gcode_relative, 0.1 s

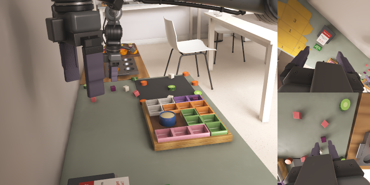R 156 -497 66, 10 -4 -99, -5 -100 3, 31. L 394 187 337, 5 4 -100, 22 -98 -3, 94. Base. Camera 462 658 517, -32 -86 -41, -93 37 -7

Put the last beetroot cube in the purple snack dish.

T1 G91 G1 X2.3 Y-0.5 Z-7.0 A0.8 B2.0 C-0.2 S30.6
